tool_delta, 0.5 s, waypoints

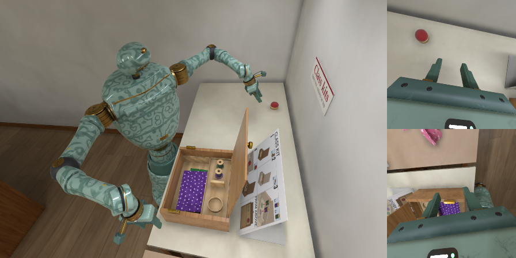R -258 721 250, 15 99 -2, -99 15 7, 55. L 309 773 990, 48 87 -14, -27 -1 -96, 45. Base. Camera 959, -10 70 70, 99 14 0

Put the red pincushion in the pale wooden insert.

R500500500 L524404582508501487522 B500500500
